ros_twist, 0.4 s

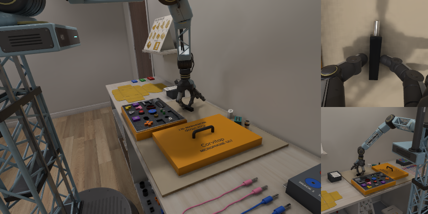R 716 276 790, 1 1 -100, 94 34 2, 25, tips 0 -26 176, 30 123 158, 0 21 178, -30 123 159. Base. Camera 353 -745 1242, 17 91 -39, 97 -22 -9

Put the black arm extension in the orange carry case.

twist: {linear: {x: 0.000, y: 0.000, z: 0.000}, angular: {x: 0.00, y: 0.00, z: 0.00}}
gripper: {position: 0.004}
thumb: {thumb_x: 0.000, thumb_y: 0.004, thumb_z: 0.000}
index: {index_x: 0.000, index_y: -0.005, index_z: 0.005}
middle: {middle_x: 0.000, middle_y: -0.007, middle_z: 0.001}
ring: {ring_x: 0.000, ring_y: -0.006, ring_z: 0.004}
cmd_vel: {linear: {x: 0.000, y: 0.000}, angular: {z: 0.000}}
